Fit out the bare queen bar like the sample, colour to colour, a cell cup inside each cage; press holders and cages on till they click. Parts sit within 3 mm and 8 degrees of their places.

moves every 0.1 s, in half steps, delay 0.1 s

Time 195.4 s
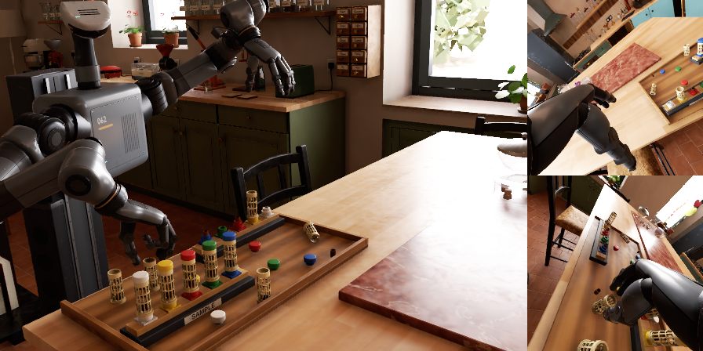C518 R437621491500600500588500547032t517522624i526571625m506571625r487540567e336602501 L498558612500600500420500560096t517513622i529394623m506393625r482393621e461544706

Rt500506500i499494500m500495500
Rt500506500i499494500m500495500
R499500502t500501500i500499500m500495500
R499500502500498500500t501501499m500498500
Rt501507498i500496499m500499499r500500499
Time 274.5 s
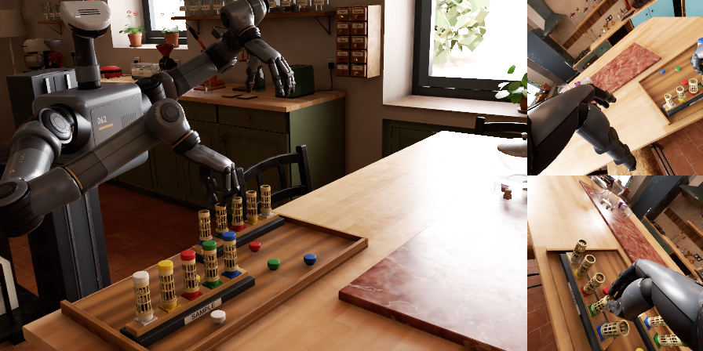C518 R469608536500600500599500488016t517531624i525563625m506563625r487540566e373593493 L498558611500600500420500560096t517513622i529394623m506393625r482393621e461544706

R502500501
R502504501
R500504500
R500506500
R500510500
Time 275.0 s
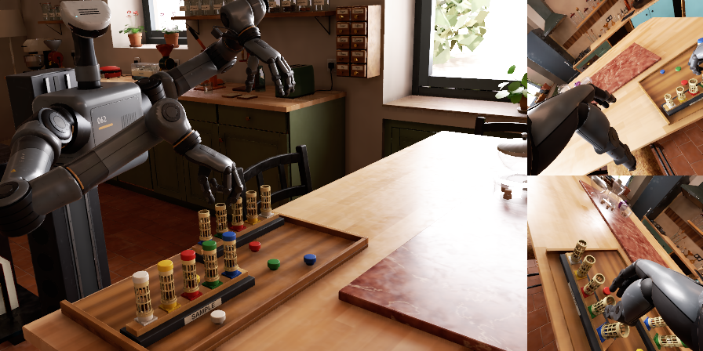C518 R470608536500600500599500488025t517526623i525568625m506568624r487540566e374594493 L498558612500600500420500560096t517513622i529394623m506393625r482393621e461544706

R499516502t500502500i500498500m500498500
R499516502t500505500i500495500m500496500
R500514500m500496500
R500510500t500499500i500495500m500495500
Rt500501500i500499500m500500501
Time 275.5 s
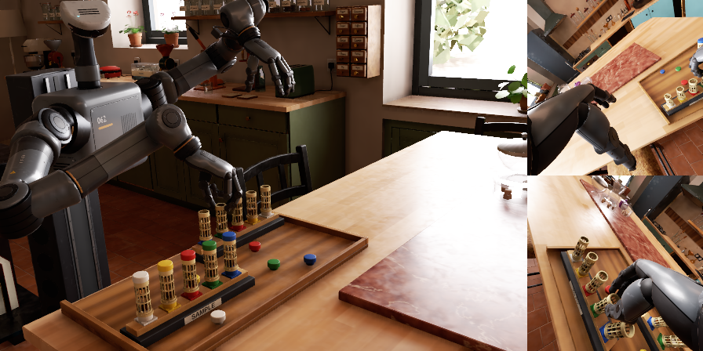C518 R469612536500600500599500488020t517527624i525564625m506564625r487540566e373595493 L498558612500600500420500560096t517513622i529394623m506393625r482393621e461544706

Rt500503500m500500499r500500499
R501502498t500504499m500500499r500500498
R498496499t500504499i500499499m500499499
R500490500r500500498
hold
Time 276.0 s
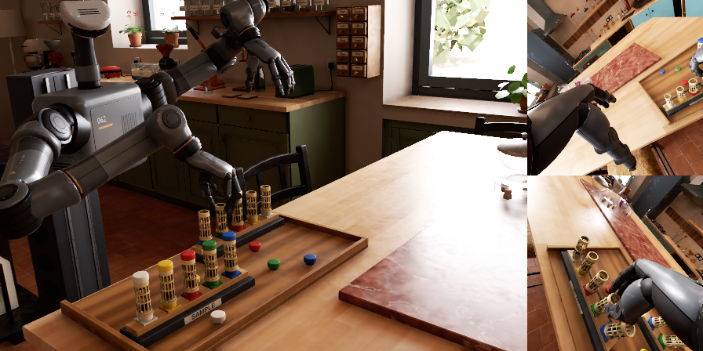C518 R469611536500600501599500488020t517528623i525564624m506565624r487540564e373595493 L498558612500600500420500560096t517513622i529394623m506393625r482393621e461544706

R500494500
hold
hold
Ri500499500
R501498498500498500500t500501500m500499500
Rt500499500i500501500m500501500
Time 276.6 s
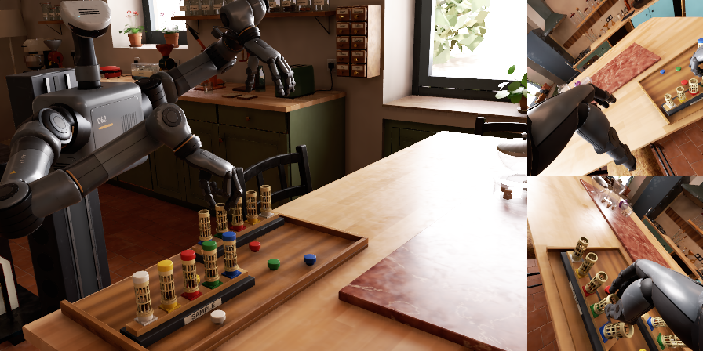C518 R470611536500600501599500488020t517528623i525564624m506565624r487540564e373595493 L498558612500600500420500560096t517513622i529394623m506393625r482393621e461544706

Rt500499500
Rt500498500i500502500m500503500
R500496500t500497500i500503500m500503500
R507478499500498500500t500496500i501505500m500505500
R519458493500494500500i500505500r500500502
R544460486500492500500m500503500
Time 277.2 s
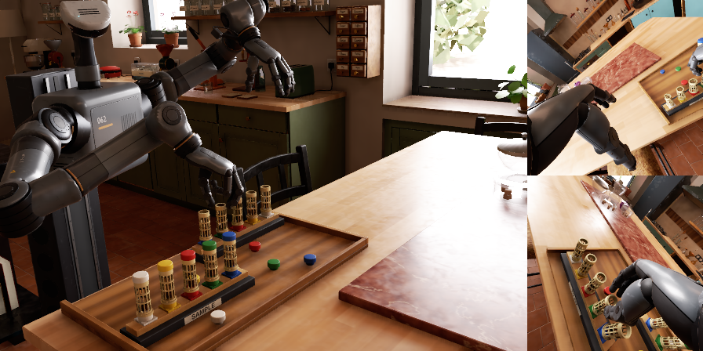C518 R471607536500600500599500490029t517523624i525568624m506570624r487540564e376593493 L498558612500600500420500560096t517513622i529394623m506393625r482393621e461544706

R568480477500492500500t500499500i500503500r500500502
R570522478500490500500t500499500m500501500r500500502
R558560481498490499500
R535580488498492499500
R517582492501492498500
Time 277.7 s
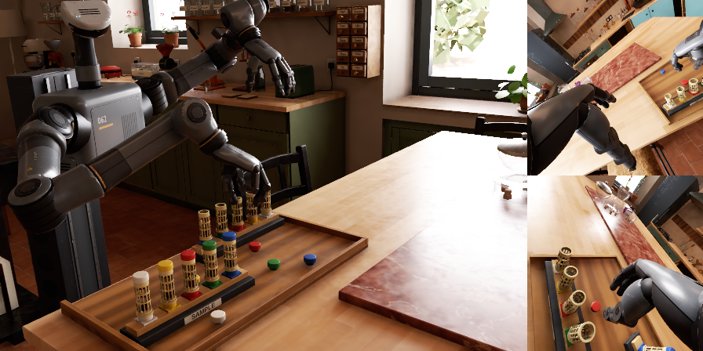C518 R486611531499600500600500499033t517522624i526572624m506572625r487540567e385595496 L499558612500600500420500560096t517513622i529394623m506393625r482393621e461544706

R506568496501490498500
R501548498501492498500
R500524500498496499500
R499508502500498500500
hold
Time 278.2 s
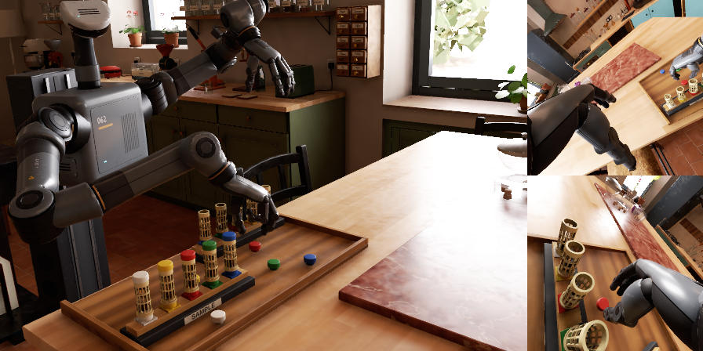C518 R488624530500600500600500505034t517522624i526572624m506572625r487540567e382600497 L498558612500600500420500560096t517513622i529394623m506393625r482393621e461544706

R500500500500500500500
R500504500
R497518501
R497536501
R498540499
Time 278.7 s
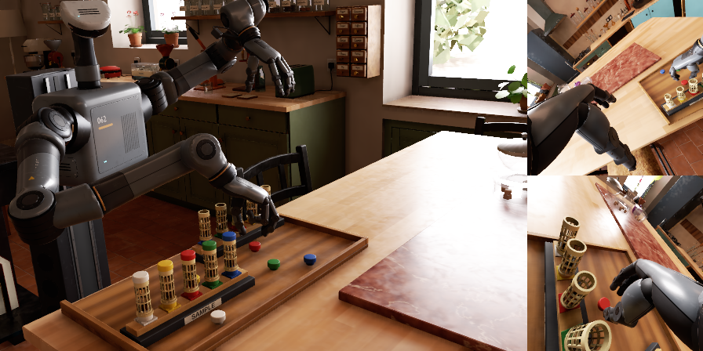C518 R488627530500600500600500505034t517522624i526572624m506572624r487540567e381601497 L498558612500600500420500560096t517513622i529394623m506393625r482393621e461544706

R500536500t500503500i500498500m500497500
R500524500t500506500i500496500m500495500
R500514500m500495500
R500506500t500505500i500496500m500495500
Rt500504500i500496500m500495500
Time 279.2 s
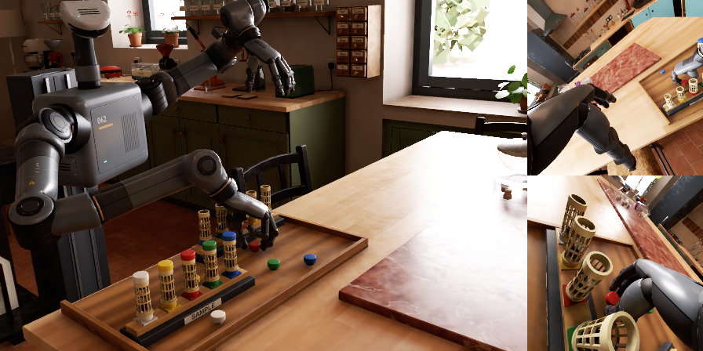C518 R488634530500600500600500505025t517526624i526569624m506568625r487540567e380603498 L498558612500600500420500560096t517513622i529394623m506393625r482393621e461544706

Rt500504500i500496500m500495500
Rt500500499i500501500m500499500
Rt500504499i500499500m500499499r500500499
Rt501509497i500497499m500497498r500500497
Rt501508498
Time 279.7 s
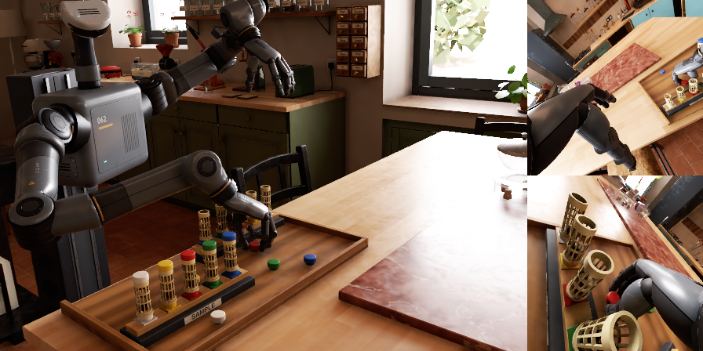C518 R488634530500600500600500505021t517528623i525567625m506565625r487540567e380603498 L498558612500600500420500560096t517513622i529394623m506393625r482393621e461544706

Rr500500497
R499494502m500496499r500500497
R499472502r500500497
R499446502r500500497
R495422506
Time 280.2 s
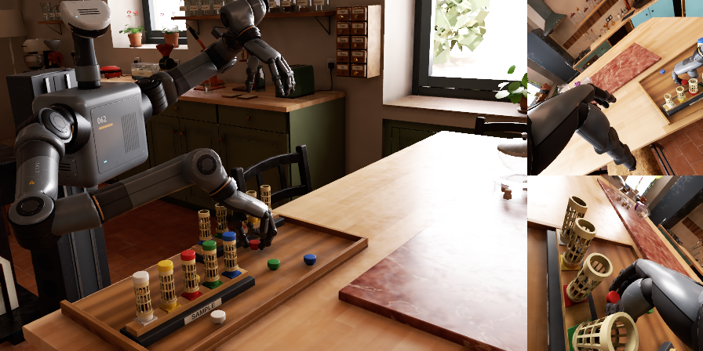C518 R488632530500600500600500505019t517529623i525567624m506564625r487540562e380603498 L498558612500600500420500560096t517513622i529394623m506393625r482393621e461544706

R490406511t500507499r500500497
R485402522
R477408534
R469430547r500501499e514472493
R463458555
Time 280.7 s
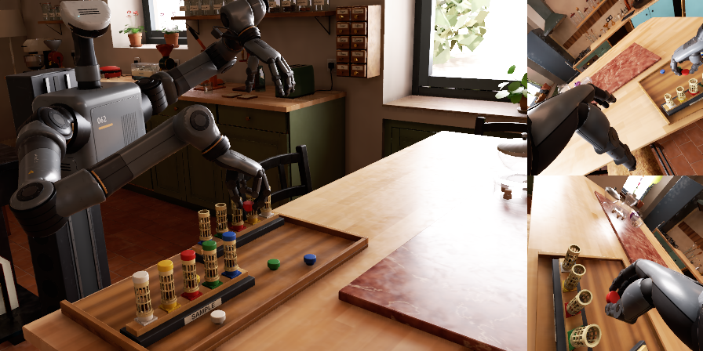C518 R484608535500600500600500505019t517529624i525567624m506564625r487540558e385595495 L498558612500600500420500560096t517513622i529394623m506393625r482393621e461544706

R470490545
R482512529r500501499
R491516514
hold
hold
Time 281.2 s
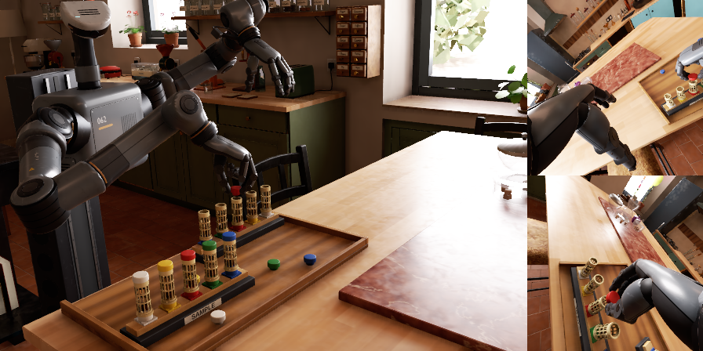C518 R478605545500600500600500505019t517529624i525567624m506564625r487542557e385594495 L498558612500600500420500560096t517513622i529394623m506393625r482393621e461544706

hold
R499506502
R498512504
R499514502
R500514500
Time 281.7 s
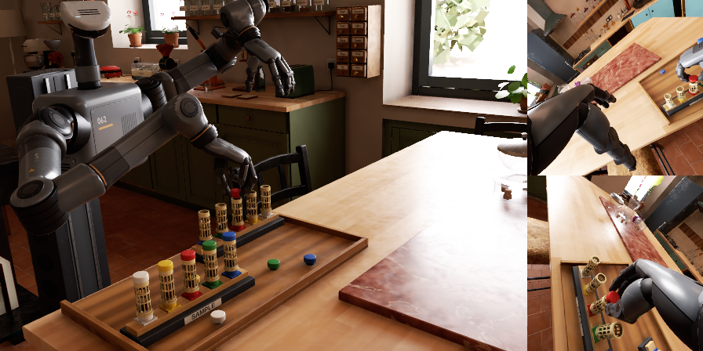C518 R478607545500600500600500505019t517529624i525567624m506564625r487542557e385594495 L498558612500600500420500560096t517513622i529394623m506393625r482393621e461544706

R500516500
R500514500
R500508500
hold
hold
hold
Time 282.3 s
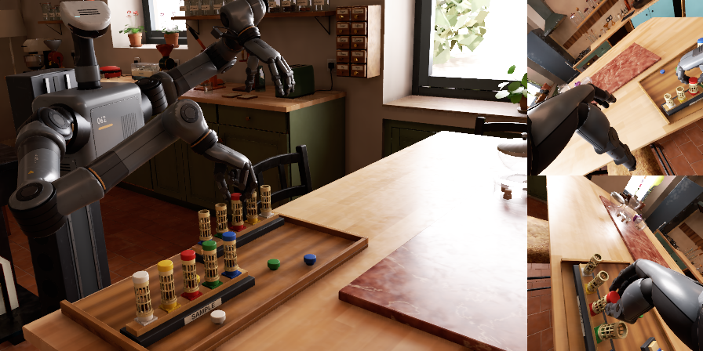C518 R478610545500600500600500505019t517529624i525566624m506564625r487542557e384596495 L498558612500600500420500560096t517513622i529394623m506393625r482393621e461544706

R500504500500498500500t500503499i500498500m500498499
Rt500501500i500500501m500500501
Rt500499500i500501500m500501500
Rt500498500i500502500m500502500
Rt500498500i500502499m500502499
R501498498t500497500i500503500m500503500
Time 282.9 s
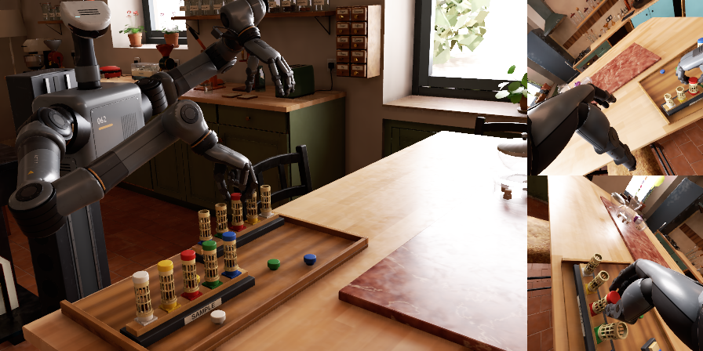C518 R478610545500600500600500506022t517528624i525568625m506566625r487542557e384596495 L498558612500600500420500560096t517513622i529394623m506393625r482393621e461544706

R504476491500502500500t500494500i500505500m500506500r500499504
R511456477500504500500i500503500r500498506
R527466448500506500500r500499507
R541490422r500500506
R546514411500504500500r500500504
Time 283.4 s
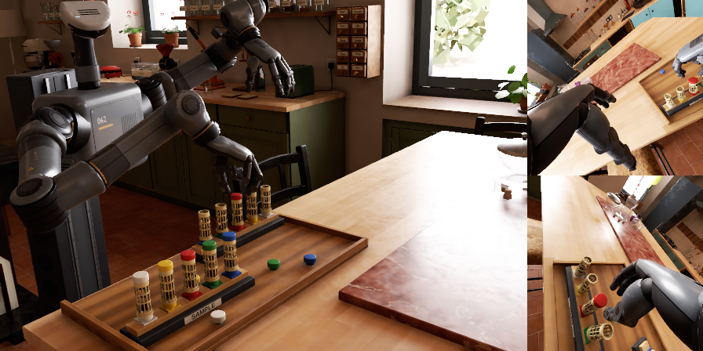C518 R481604540500600500600500503034t517522624i526572624m506572625r487540562e385593495 L498558612500600500420500560096t517513622i529394623m506393625r482393621e461544706

R546532413500504500500
R544546417500504500500
R541554422498504499500
R536558429499504497500
R531558439499504497500
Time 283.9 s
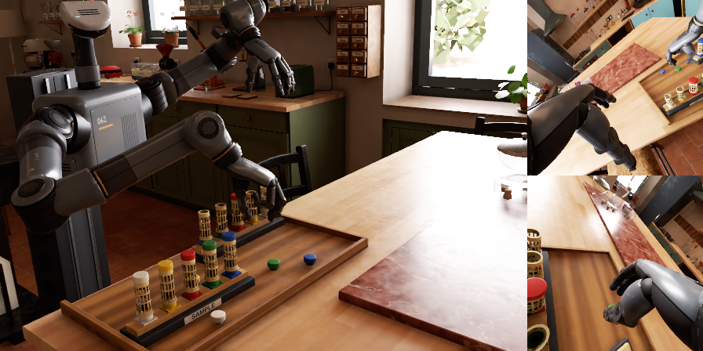C518 R493613517499600500600501500034t516521624i526572624m506572625r487540566e386594495 L498558612500600500420500560096t517513622i529394623m506393625r482393621e461544706

R522550459498504499500
R513538477498504499500
R505522489
hold
hold
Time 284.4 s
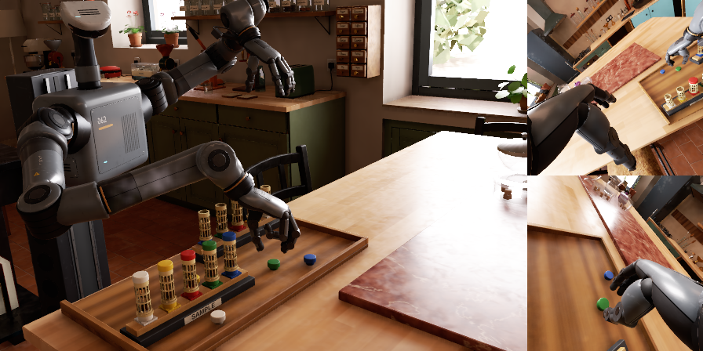C518 R498624506500600500600500497034t516521624i526572624m506572625r487540566e387597497 L498558612500600500420500560096t517513622i529394623m506393625r482393621e461544706

hold
R499518502
R499538502
R499544502
R500536500t500503500i500498500m500497500
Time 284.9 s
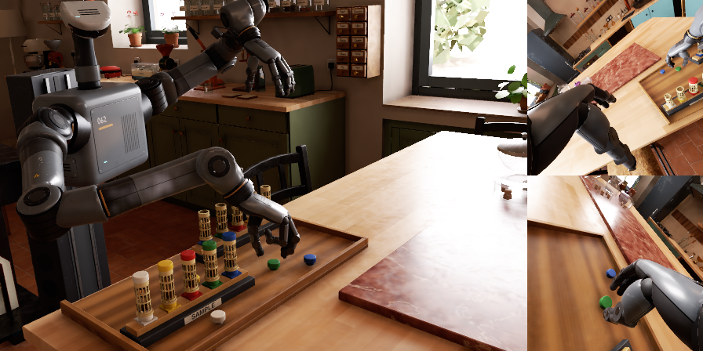C518 R498630506500600500600500497034t516521624i526572624m506572625r487540566e386600498 L498558612500600500420500560096t517513622i529394623m506393625r482393621e461544706

R498524499t500505500i500496500m500495500
R498514499t500505500m500495500
Rt500505500i500496500m500495500
Rt500504500i500496500m500495500
Rt500504500i500496500m500495500
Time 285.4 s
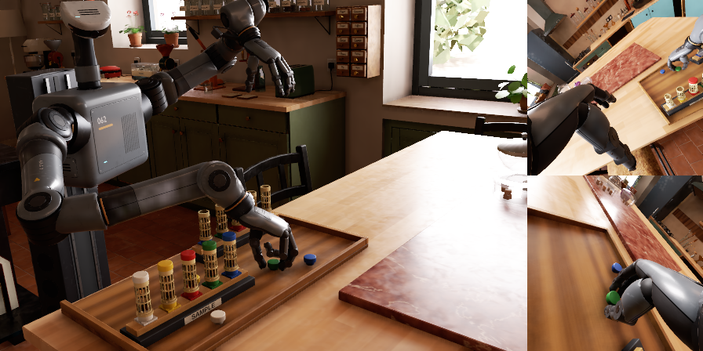C518 R498634506500600500600500497024t517526624i525568624m506567625r487540566e385601498 L498558612500600500420500560096t517513622i529394623m506393625r482393621e461544706

Rt500499500i500498500m500495500
Rt501503499i500499500m500499499
Rt501508498i500498499m500498498r500500498
R498496504t501508498m500500499r500500497
R490478513500502500500m500498499
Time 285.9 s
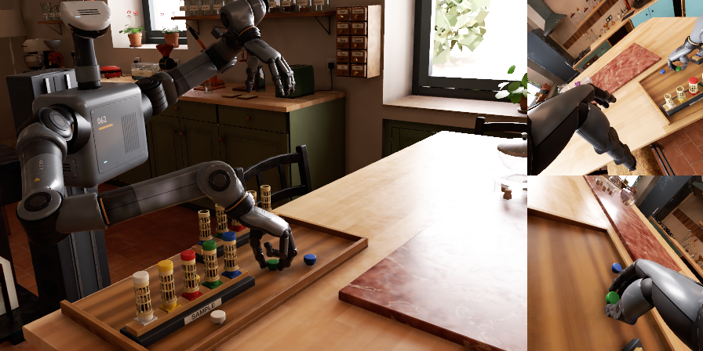C518 R498634507500600500600500497020t517529623i525566624m506564624r487540565e385601498 L498558612500600500420500560096t517513622i529394623m506393625r482393621e461544706

R475458524500504500500t500505499i500497499r500500497
R462440537500504500500m500497499r500500497e478478485
R453428548502504501500t500505499
R448426553502504501500t501507499i500496500m500496499r500500497
R445428556
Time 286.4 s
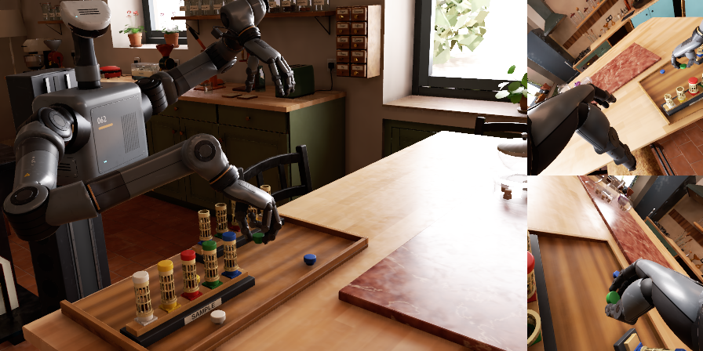C518 R488618517501600500600499493020t517529623i525566624m506564624r487540560e379596495 L498558612500600500420500560096t517513622i529394623m506393625r482393621e461544706

R444430558499504502500i500496499r500501498
R443434559r500501498
R443446559502504501500
R447462555502504501500
R461492541501504503500t500508498r500501499
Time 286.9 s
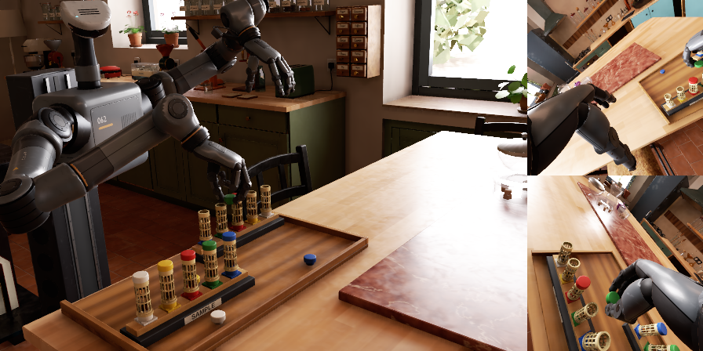C518 R474604531501600500599499490019t517529624i525566624m506564625r487541558e376592493 L498558612500600500420500560096t517513622i529394623m506393625r482393621e461544706

R477514525
R491516509
R499506502
hold
hold
R497506501
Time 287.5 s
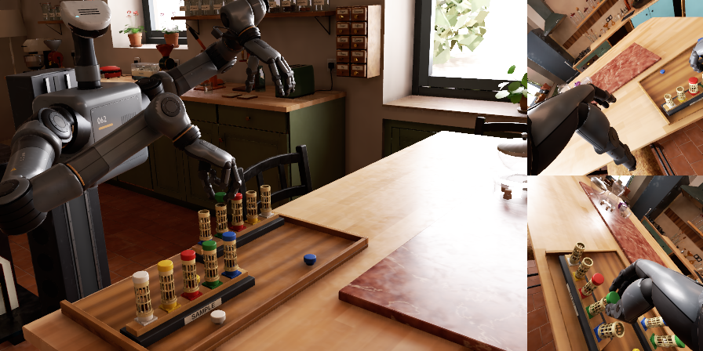C518 R469605536500600500599500488019t516529624i525566624m506564625r487542557e375592493 L498558612500600500420500560096t517513622i529394623m506393625r482393621e461544706

R497514501
R498516499
R500514500
R500514500
R500516500
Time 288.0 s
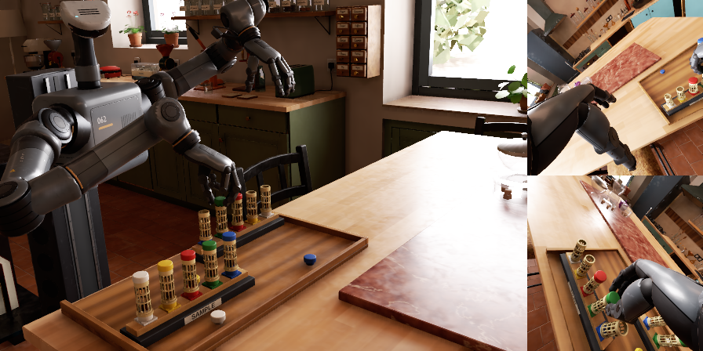C518 R469608536500600500599500488019t516529624i525566624m506564625r487542557e373594493 L498558612500600500420500560096t517513622i529394623m506393625r482393621e461544706

hold
R499504502500502500500
hold
R500504500500500500500
Rt502507498
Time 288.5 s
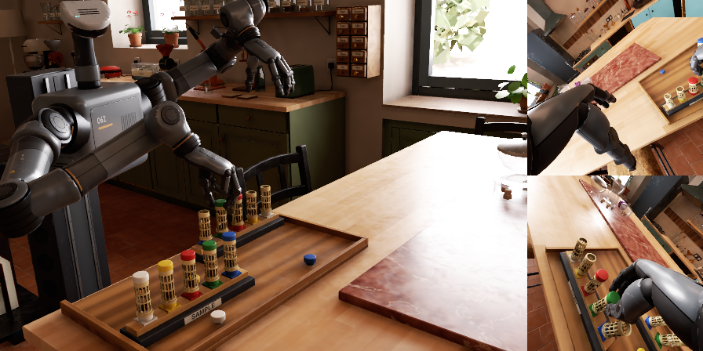C518 R469610536500600500599500488019t516529624i525566624m506564625r487542557e373594493 L498558612500600500420500560096t517513622i529394623m506393625r482393621e461544706

Rt502506499i500497500m500497499
Rt500502500i500499500m500499500
R500504500500498500500t499500500i500501500m500501500
Rt500499500m500502500
Rt500498500i500502500m500502500
Rt500498500i500503500m500503500
